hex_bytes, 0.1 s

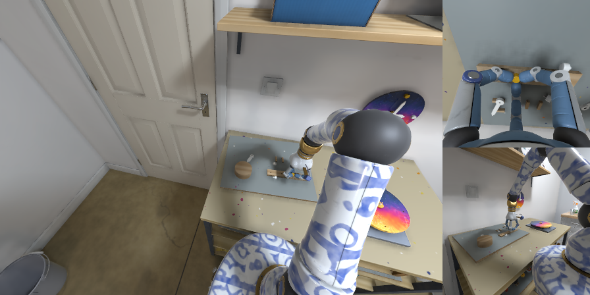R 332 660 426, 0 100 0, -82 0 57, 12, tips 0 -14 133, 12 7 133, -12 7 134. Base. Camera 685, 0 74 67, 100 0 0

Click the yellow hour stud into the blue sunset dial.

7FD7FE809800800800FFF8008587CF7947BD7AC8897B17A3800800800
